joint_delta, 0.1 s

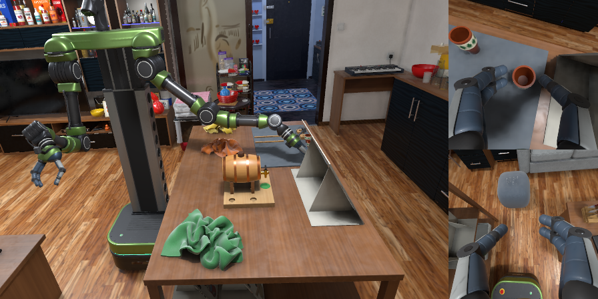R joints -2 8 122 42 -88 87, 606 -118 961, 68 6 -73, 7 -100 -2, 52, tips 0 -35 146, 12 34 147, -12 34 147. L joints 79 44 45 35 -42 81, 237 1006 851, -15 67 -73, 98 21 0, 52, tips 0 35 145, 12 -34 146, -12 -34 146. Torso joints 558. Base. Camera 1567 661 1552, -89 -5 -44, -3 100 -6

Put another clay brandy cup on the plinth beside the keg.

R500500500500500500501t500500500i500500500m500500500 L500506482509509489501t500500500i500500500m500501500 B500500500
